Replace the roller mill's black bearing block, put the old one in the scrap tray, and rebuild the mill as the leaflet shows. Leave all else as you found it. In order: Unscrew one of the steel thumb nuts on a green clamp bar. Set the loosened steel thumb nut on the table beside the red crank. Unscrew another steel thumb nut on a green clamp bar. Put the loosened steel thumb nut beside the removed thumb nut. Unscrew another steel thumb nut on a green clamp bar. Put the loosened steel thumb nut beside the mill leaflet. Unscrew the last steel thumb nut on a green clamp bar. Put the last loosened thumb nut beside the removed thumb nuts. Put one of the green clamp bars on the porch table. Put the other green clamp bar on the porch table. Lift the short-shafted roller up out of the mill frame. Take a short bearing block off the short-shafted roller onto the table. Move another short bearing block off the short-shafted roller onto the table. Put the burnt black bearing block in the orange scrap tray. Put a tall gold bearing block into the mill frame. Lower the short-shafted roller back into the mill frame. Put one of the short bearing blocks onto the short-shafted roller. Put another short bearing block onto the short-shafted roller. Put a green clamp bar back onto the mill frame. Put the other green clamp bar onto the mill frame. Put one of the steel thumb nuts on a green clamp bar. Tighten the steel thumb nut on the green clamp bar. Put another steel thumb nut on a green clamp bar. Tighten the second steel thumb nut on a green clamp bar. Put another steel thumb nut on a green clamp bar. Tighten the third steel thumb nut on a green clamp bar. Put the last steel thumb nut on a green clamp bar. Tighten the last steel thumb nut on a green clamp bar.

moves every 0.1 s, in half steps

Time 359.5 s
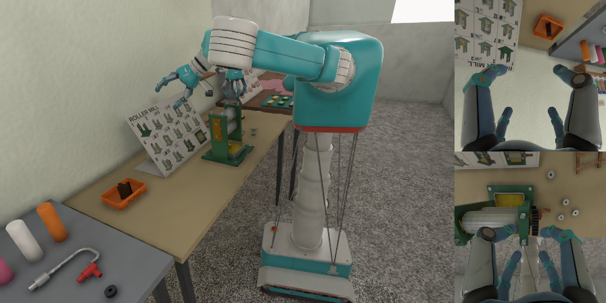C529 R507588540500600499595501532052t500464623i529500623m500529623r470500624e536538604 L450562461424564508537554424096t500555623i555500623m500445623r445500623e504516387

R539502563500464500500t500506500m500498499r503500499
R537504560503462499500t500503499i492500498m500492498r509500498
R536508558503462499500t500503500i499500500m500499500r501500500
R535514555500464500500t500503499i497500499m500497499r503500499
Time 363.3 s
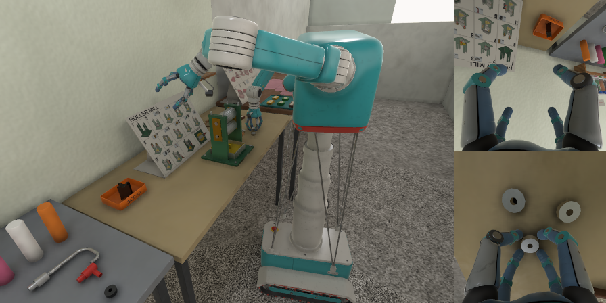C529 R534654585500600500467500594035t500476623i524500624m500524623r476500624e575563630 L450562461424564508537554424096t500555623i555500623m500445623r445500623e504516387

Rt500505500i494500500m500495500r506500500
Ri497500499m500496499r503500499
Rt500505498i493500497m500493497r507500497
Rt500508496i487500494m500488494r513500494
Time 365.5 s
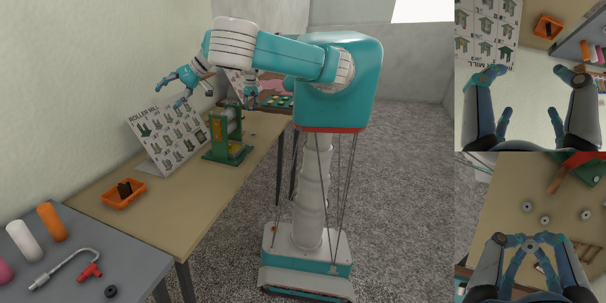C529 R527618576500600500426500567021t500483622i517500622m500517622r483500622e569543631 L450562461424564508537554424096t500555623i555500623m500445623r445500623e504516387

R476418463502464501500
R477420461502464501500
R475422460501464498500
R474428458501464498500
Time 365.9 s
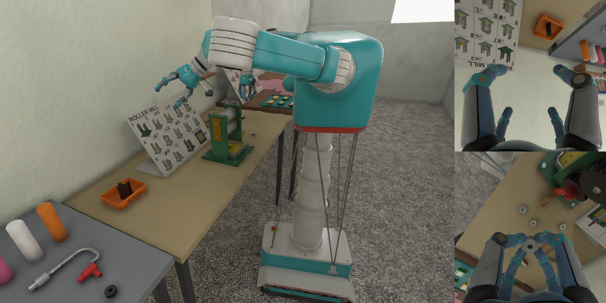C529 R521601568500600500411500545021t500483622i517500622m500517622r483500622e561536627 L450562461423564508537554424096t500555623i555500623m500445623r445500623e504516387

R469436454500464500500
R465448447500464500500
R462458442500464500500e442482452
R460468436502464501500e441484447
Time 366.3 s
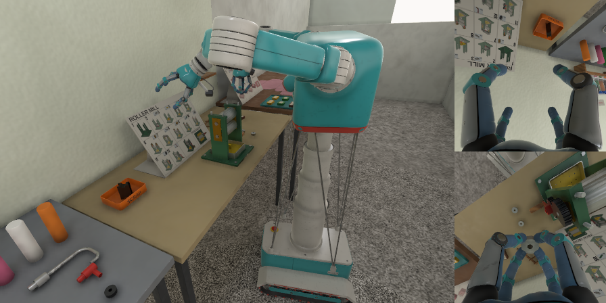C529 R513589556500600500402500519021t500483622i517500622m500517622r483500622e550532618 L450562461424564508537554424096t500555623i555500623m500445623r445500623e504516387

R454480433502464501500
R452488428500464500500
R451492425500464500500
R451496425500464500500
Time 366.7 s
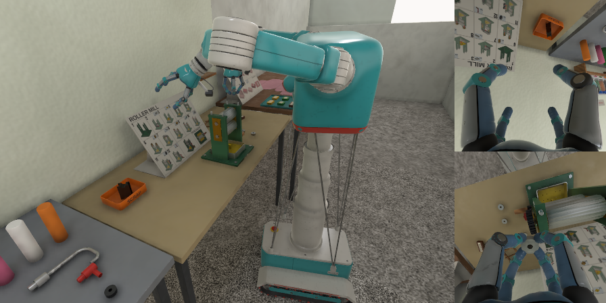C529 R502586541500600500400500492021t500483622i517500622m500517622r483500622e537532604 L450562461423564508537554424096t500555623i555500623m500445623r445500623e504516387

R449496425499464502500
R449494423499464502500
R451494423500464500500
R449496423500464500500
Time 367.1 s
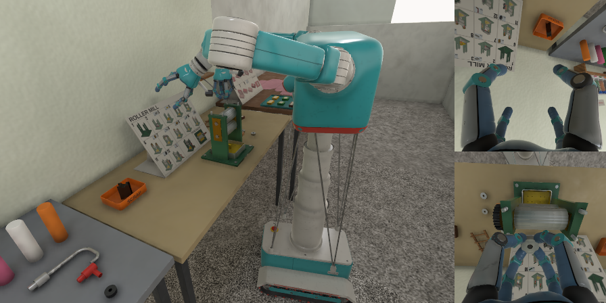C529 R491586525501600500406501465021t500483622i517500622m500517622r483500622e527532587 L450562461424564508537554424096t500555623i555500623m500445623r445500623e504516387

R451496425499464502500
R455496431499466502500
R464496442499472502500
R474500458499480502500
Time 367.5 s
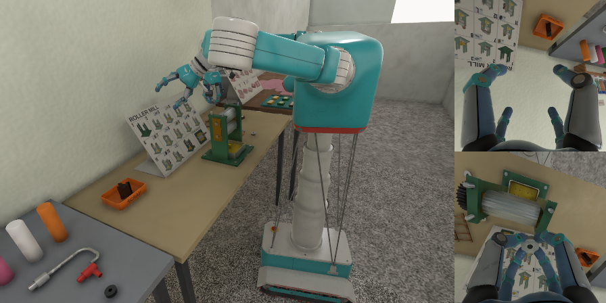C529 R481585511500600500417500444021t500483622i517500622m500517622r483500622e522533569 L450562461424564508537554424096t500555623i555500623m500445623r445500623e504516387

R483502474499488502500
R492504487
R497502495500498500500
hold
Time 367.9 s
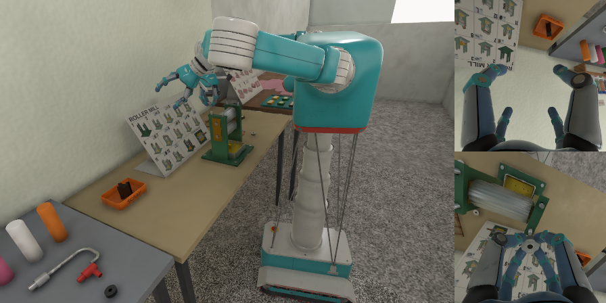C529 R478586507500600500421500439021t500483622i517500622m500517622r483500622e522533564 L450562461424564508537554424096t500555623i555500623m500445623r445500623e504516387

hold
hold
hold
hold
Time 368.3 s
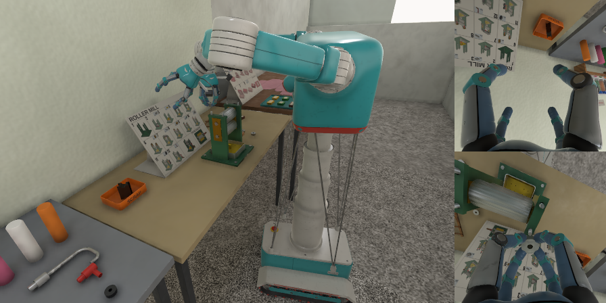C529 R478586507500600500421500439021t500483622i517500622m500517622r483500622e522533564 L450562461424564508537554424096t500555623i555500623m500445623r445500623e504516387

R503502499
R504508499
R504510499
R502510501
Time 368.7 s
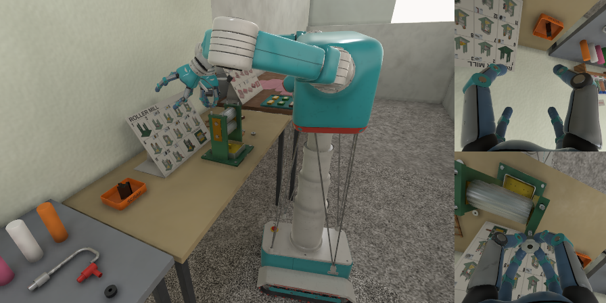C529 R478588507500600500421500439021t500483622i517500622m500517622r483500622e522534564 L450562461424564508537554424096t500555623i555500623m500445623r445500623e504516387

R501508498
R503508499
R502510501
R502508501
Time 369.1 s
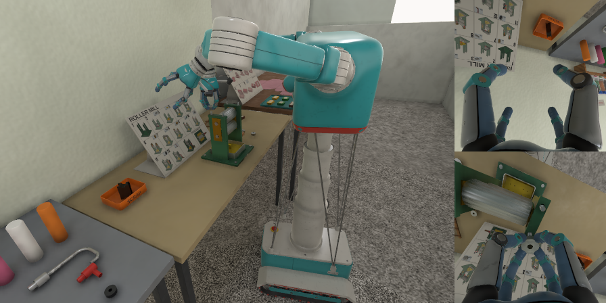C529 R478591507500600500421500439021t500483622i517500622m500517622r483500622e522536564 L450562461424564508537554424096t500555623i555500623m500445623r445500623e504516387

R502504501
R503502499
R502502501
R502504501
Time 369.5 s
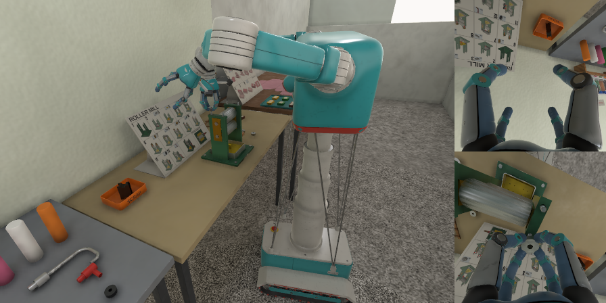C529 R478592507500600500421500439021t500483622i517500622m500517622r483500622e522536564 L450562461424564508537554424096t500555623i555500623m500445623r445500623e504516387

R500506500
R501506498
R503506499
R503506499
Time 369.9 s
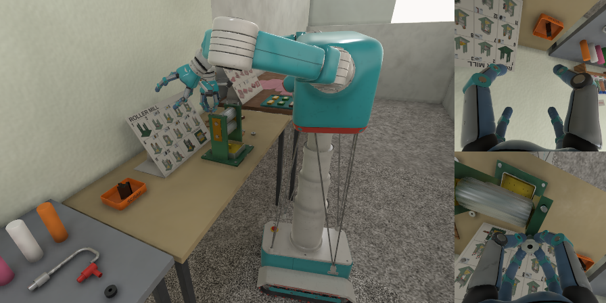C529 R478593507500600500421500439021t500483622i517500622m500517622r483500622e522537564 L450562461424564508537554424096t500555623i555500623m500445623r445500623e504516387

R502506501
R503506499t500512494i482499490m500485492r518499491
R503506499
R503504499
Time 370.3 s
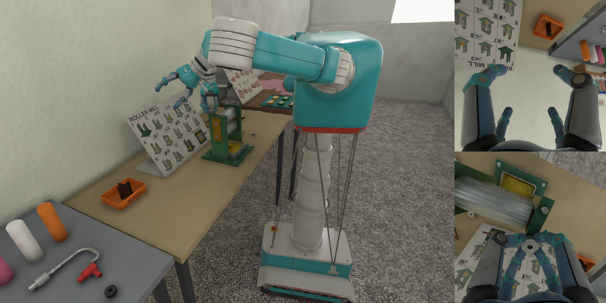C529 R478595507500600500421500439021t500483622i517500622m500517622r483500622e522538564 L450562461424564508537554424096t500555623i555500623m500445623r445500623e504516387

hold
hold
R503500499500544500500
R503500499500590500500
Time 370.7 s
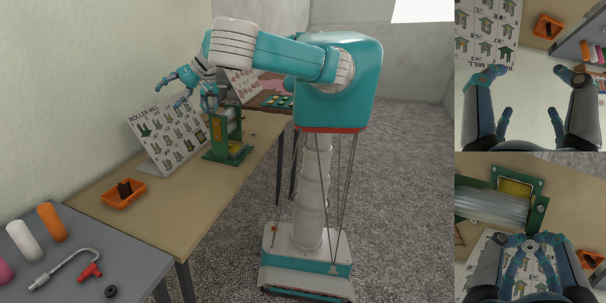C529 R478595507500600500410500457020t500483622i517500622m500517622r483500622e522538564 L450562461424564508537554424096t500555623i555500623m500445623r445500623e504516387

R503500499499608502500
R503500499499608502500
R503500499498610499500
R503500499498610499500
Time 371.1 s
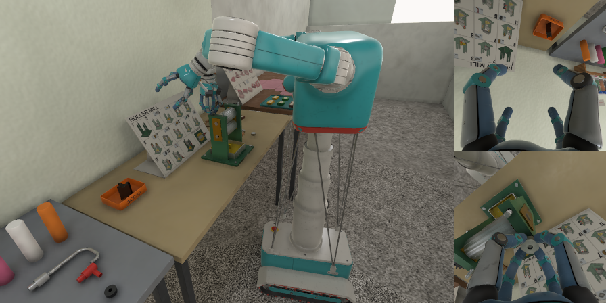C529 R478595507500600500407500536020t500483622i517500622m500517622r483500622e522538564 L450562461424564508537554424096t500555623i555500623m500445623r445500623e504516387

R503500499499608502500
R503500499499608502500
R503500499500608500500
R503500499498608499500
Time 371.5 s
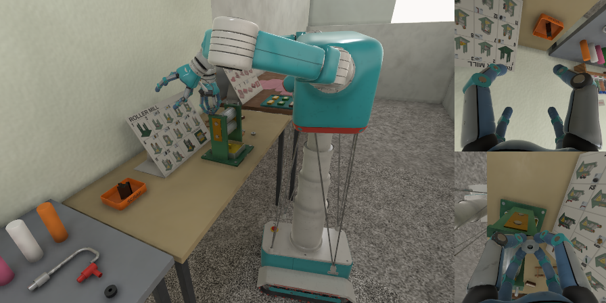C529 R478595507500600500460500592020t500483622i517500622m500517622r483500622e522537564 L450562461424564508537554424096t500555623i555500623m500445623r445500623e504516387

R503500499499610502500
R503500499499608502500
R503500499500608500500
R503500499498608499500
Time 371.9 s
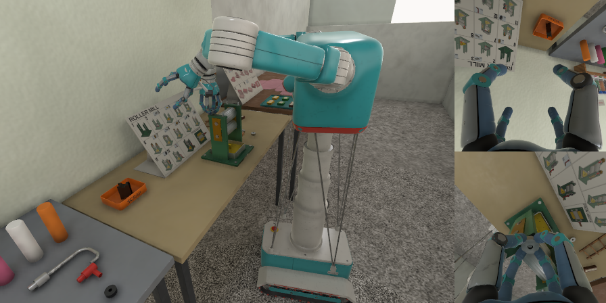C529 R478595507500600500529500596020t500483622i517500622m500517622r483500622e522537564 L450562461424564508537554424096t500555623i555500623m500445623r445500623e504516387

R503500499499610502500
R503500499499608502500
R503500499500608500500
R503500499500608500500
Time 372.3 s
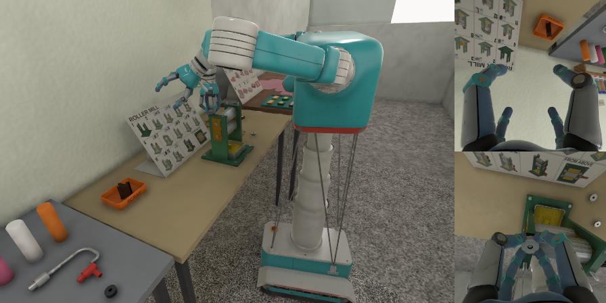C529 R478596507500600500589500545020t500483622i517500622m500517622r483500622e522536564 L450562461424564508537554424096t500555623i555500623m500445623r445500623e504516387

R503500499500608500500
R503500499499608502500
R503500499499608502500
R503500499498608499500
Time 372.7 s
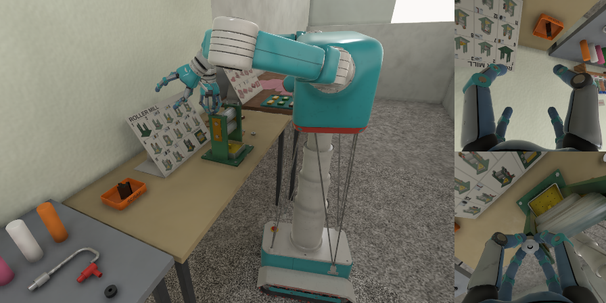C529 R478596507500600500591500458020t500483622i517500622m500517622r483500622e522535564 L450562461424564508537554424096t500555623i555500623m500445623r445500623e504516387

R503500499498608499500
R503500499500608500500e498504499
R503500499500608500500
R503500499500608500500
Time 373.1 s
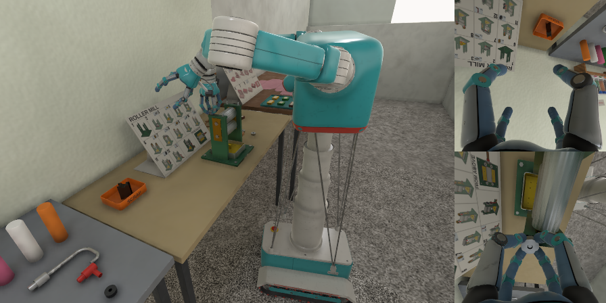C529 R478596507500600500533500406020t500483622i517500622m500517622r483500622e522535564 L450562461424564508537554424096t500555623i555500623m500445623r445500623e504516387

R503500499499608502500
R503500499499602502500t500509496i486499494m500488495r514499493
R503500499498566499500t500503499i495500498m500496499r505500498
R503500499498526499500t500499500i501500500m500501500r499500500
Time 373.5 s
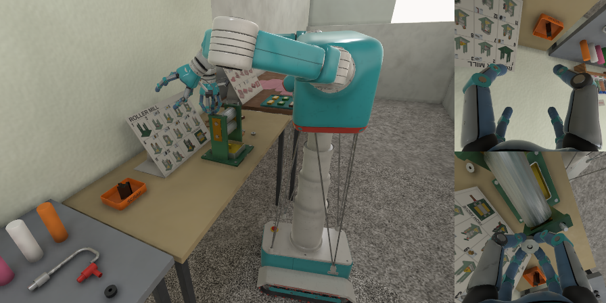C529 R478596507500600500475500403022t500482623i517500622m500517622r482500623e522535564 L450562461424564508537554424096t500555623i555500623m500445623r445500623e504516387

R503498499500504500500t500498500i502500500m500502500r498500500
R503496499500490500500t500497500i503500500m500503500r497500500
R502496501500452500500t500496500i504500500m500504500r497500500
R502496501500414500500t500494500i507500500m500506500r493500500
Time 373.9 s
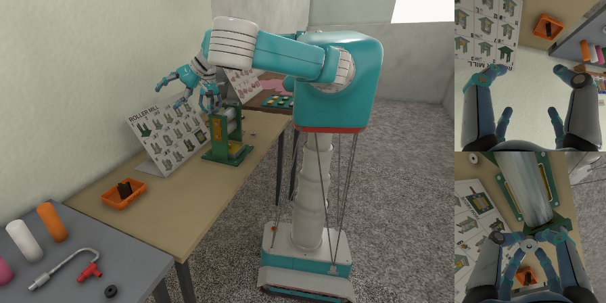C529 R478595507500600500489500401028t500479623i520500622m500520622r479500623e522535564 L450562461424564508537554424096t500555623i555500623m500445623r445500623e504516387

R502496501502396501500m500506500
R502498501502390501500m500505501r496500500
R503498499500390500500i502500501
R503498499500392500500
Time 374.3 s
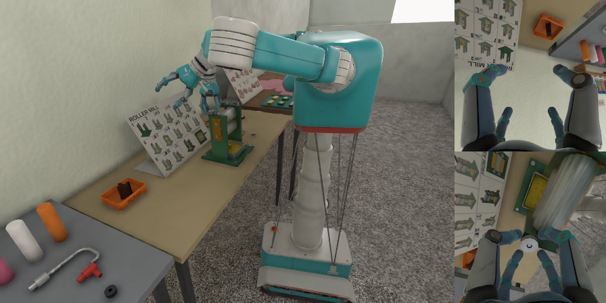C529 R478595507500600500570500429039t500474623i526500623m500526623r474500623e522535564 L450562461424564508537554424096t500555623i555500623m500445623r445500623e504516387

R500498500502392501500
R500498500502390501500i501500500
R502498501500390500500
R502498501500390500500
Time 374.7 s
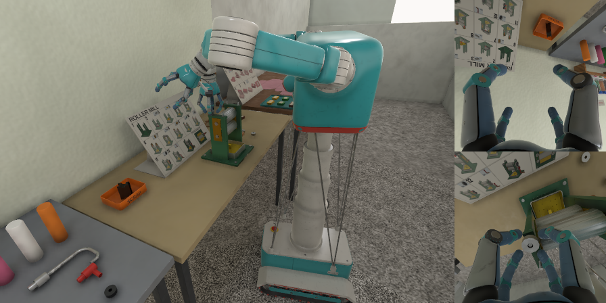C529 R478595507500600500600500502039t500474623i527500623m500526623r474500623e522536564 L450562461424564508537554424096t500555623i555500623m500445623r445500623e504516387

R502498501502390501500
R503498499502390501500
R503498499500390500500
R502498501501392498500
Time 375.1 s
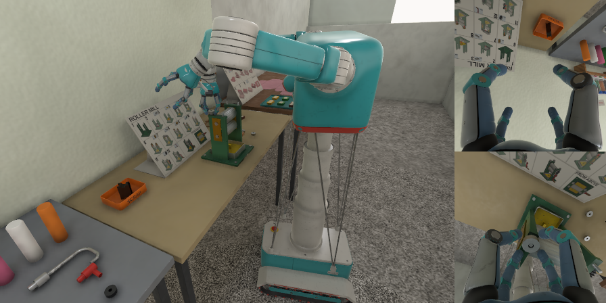C529 R478595507500600500567500574039t500474623i527500623m500526623r474500623e522536564 L450562461424564508537554424096t500555623i555500623m500445623r445500623e504516387

R502498501502392501500
R503498499500392500500
R503498499500390500500
R502498501500390500500
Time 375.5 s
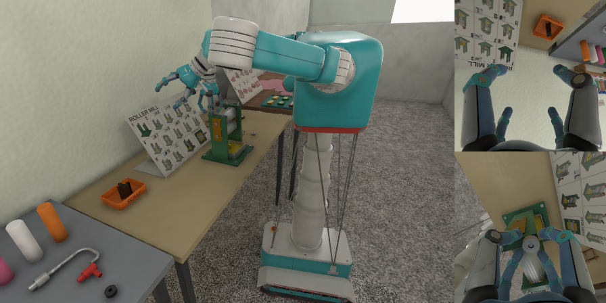C529 R478595507500600500493500600039t500474623i527500623m500526623r474500623e522537564 L450562461424564508537554424096t500555623i555500623m500445623r445500623e504516387

R500498500502390501500
R500498500502390501500
R503498499502390501500
R503498499501392498500
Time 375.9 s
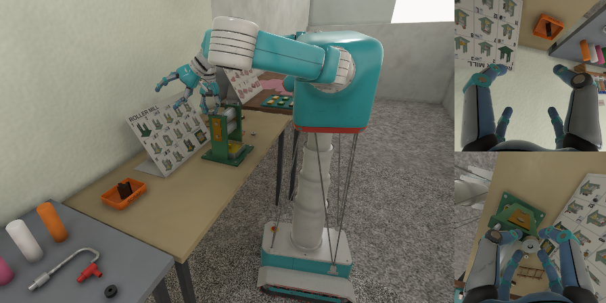C529 R478595507499600500430499571039t500474623i527500623m500526623r474500623e522537564 L450562461424564508537554424096t500555623i555500623m500445623r445500623e504516387

R502498501501392498500
R503498499500392500500
R502498501502390501500
R502498501502390501500t500503500i496500500m500497500r503500500
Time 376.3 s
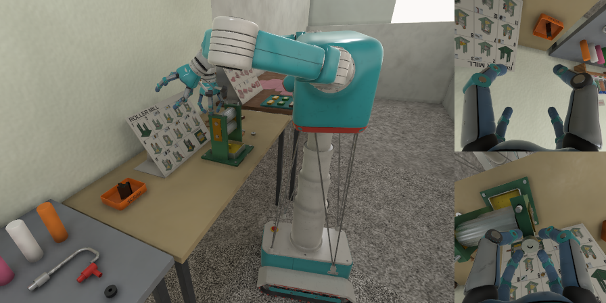C529 R478595507500600500401500488039t500474623i527500623m500526623r474500623e522537564 L450562461424564508537554424096t500555623i555500623m500445623r445500623e504516387

R503498499500390500500i495500499m500495499r504500499
R503498499500398500500i497500500m500497500r502500500
R502498501502434501500t500504500i495500500m500496500r504500500
R502498501502472501500m500496501r503500501
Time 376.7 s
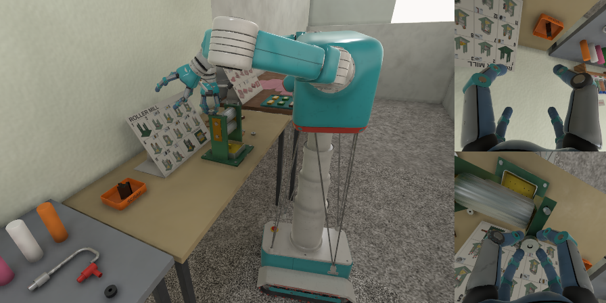C529 R478595507499600500425500434030t500478623i522500623m500522623r478500623e522537564 L450562461424564508537554424096t500555623i555500623m500445623r445500623e504516387

Rt500504500i495500500m500496500r504500500
Rt500504500i496500500m500495500r504500500
Rt500501500i497500499m500496499r503500499
Rt500506497i490500495m500489495r510500495
R503498499500508500500t500511495i483500491m500482491r517500492
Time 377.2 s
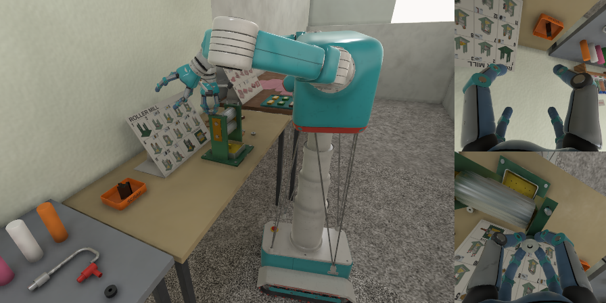C529 R478595507499600500426500433025t500481623i519500623m500519623r480500623e522537564 L450562461424564508537554424096t500555623i555500623m500445623r445500623e504516387

R503498499498546499500t500512494i482500491m500481490r518500491
R503498499498586499500
R503498499500604500500
R503498499500608500500
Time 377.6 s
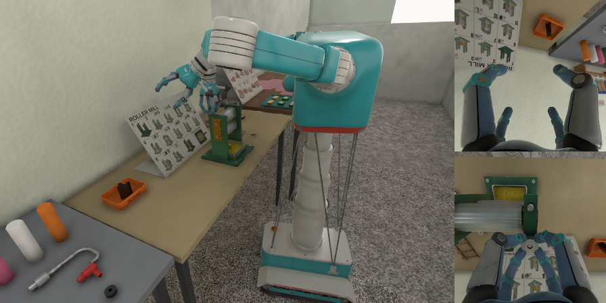C529 R478595507500600500405500470021t500483622i517500622m500517623r482500622e522537564 L450562461424564508537554424096t500555623i555500623m500445623r445500623e504516387

R503498499499610502500
R503498499499610502500
R503498499497610501500
R503498499497608501500
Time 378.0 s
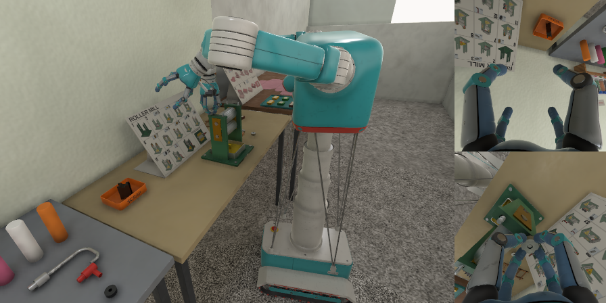C529 R478595507500600500418500557021t500483622i517500622m500517623r482500622e522537564 L450562461424564508537554424096t500555623i555500623m500445623r445500623e504516387

R503498499498608499500
R503498499500610500500
R504498499500610500500e500506500
R504498499499610502500
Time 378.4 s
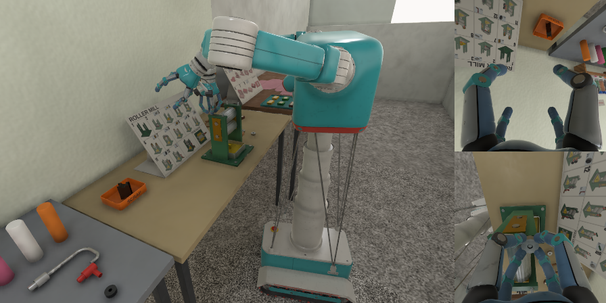C529 R478595507500600500485500599021t500483622i517500622m500517623r482500622e522537564 L450562461424564508537554424096t500555623i555500623m500445623r445500623e504516387

R503498499497610501500
R503498499497610501500
R503498499500610500500
R503498497500608500500
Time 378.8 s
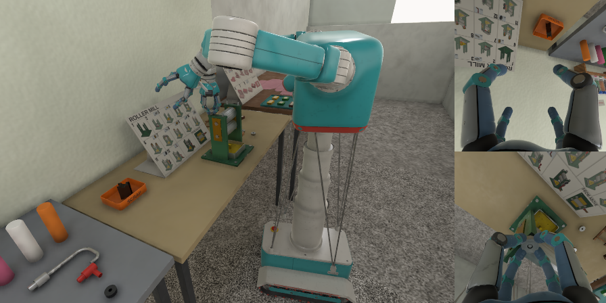C529 R478595507500600500562500579021t500483622i517500622m500517622r482500622e522537564 L450562461424564508537554424096t500555623i555500623m500445623r445500623e504516387

R503498497500608500500
R503498499499610502500
R503498497499610502500
R503498497497610501500
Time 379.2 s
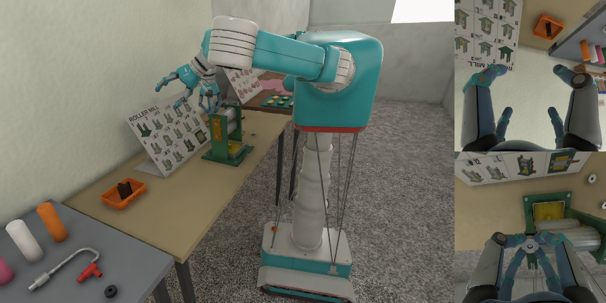C529 R478595507500600500600500510021t500483622i517500622m500517622r483500622e522536564 L450562461424564508537554424096t500555623i555500623m500445623r445500623e504516387

R503498499498610499500
R503498499500610500500
R503498497500608500500
R503498499499608502500
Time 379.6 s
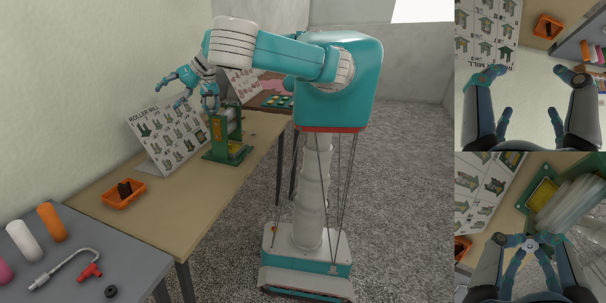C529 R478595507500600500582500443021t500483622i517500622m500517622r482500622e522536564 L450562461424564508537554424096t500555623i555500623m500445623r445500623e504516387

R503498499499610502500
R503498499500610500500
R503498499498610499500
R503498499497602501500t500508496i487500494m500487493r512500494
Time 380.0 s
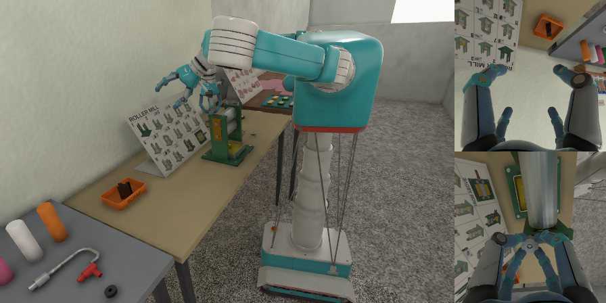C529 R478595507500600500504500400021t500483622i517500622m500517622r482500622e522535564 L450562461424564508537554424096t500555623i555500623m500445623r445500623e504516387

R503498499499566502500t500503499i496500498m500495498r504500498
R503498499500526500500t500499500i501500500m500501500r499500500
Rt500498500i502500500m500502500r498500500
R502498501500492500500t500497500i503500500m500503500r498500500
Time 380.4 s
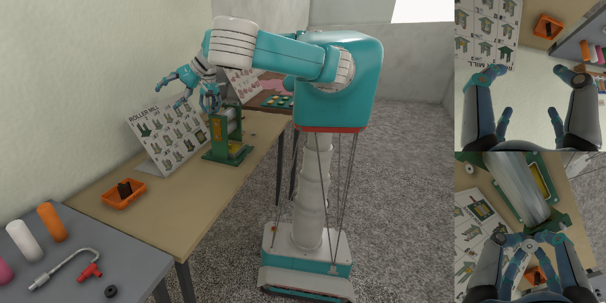C529 R478595507500600500475500403025t500480622i518500623m500519623r480500622e522534564 L450562461424564508537554424096t500555623i555500623m500445623r445500623e504516387

R502498501502454501500t500496500i504500500m500504500r497500500
R502498501502414501500t500494500i507500500m500506500r494500500
R503498499501394498500m500506500
R502498501501392498500i505500501r496500501
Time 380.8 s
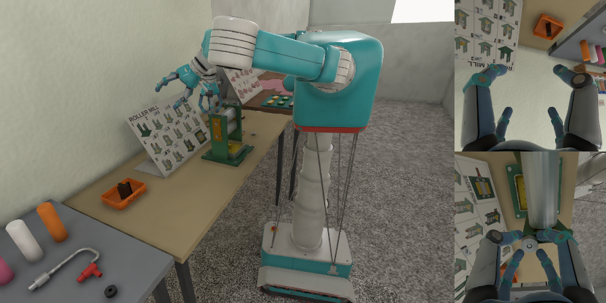C529 R478595507500600500527500404036t500475622i524500622m500524623r475500622e522535564 L450562461424564508537554424096t500555623i555500623m500445623r445500623e504516387

R500498500500390500500t500499501
R500498500500390500500
R503498499502390501500
R503498499502392501500
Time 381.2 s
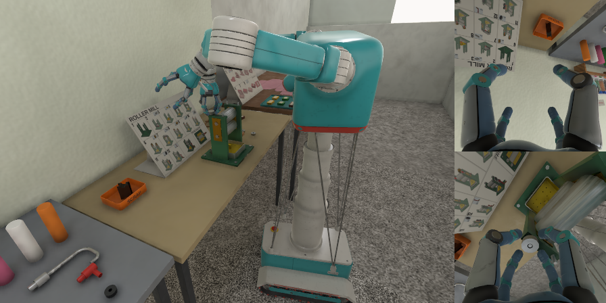C529 R478595507500600500589500454039t500474623i526500623m500526623r473500623e522535564 L450562461424564508537554424096t500555623i555500623m500445623r445500623e504516387

R503498499500390500500
R502498501500390500500
R502498501500390500500
R502498501500390500500
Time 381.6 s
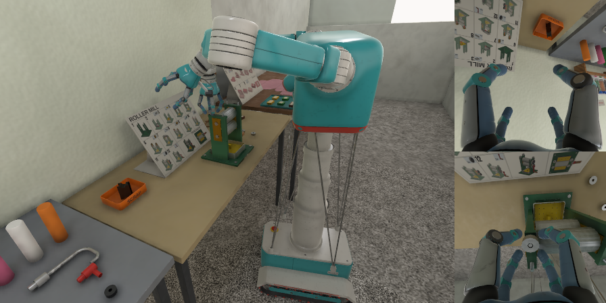C529 R478595507500600500597500523039t500474623i526500623m500526623r473500623e522536564 L450562461424564508537554424096t500555623i555500623m500445623r445500623e504516387

R503498499502392501500
R502498501502390501500
R503498499500390500500
R502498501500390500500
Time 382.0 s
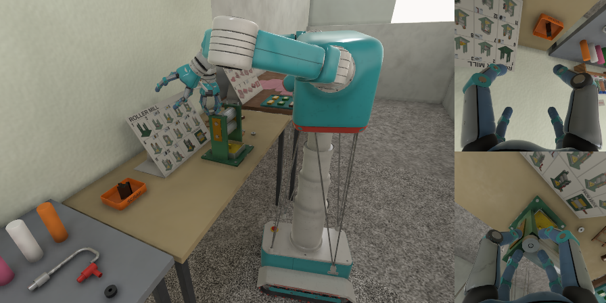C529 R478595507500600500542500591039t500474623i526500623m500526623r473500623e522536564 L450562461424564508537554424096t500555623i555500623m500445623r445500623e504516387

R502498501500390500500
R502498501502392501500
R501498498502390501500
R501498498503390499500
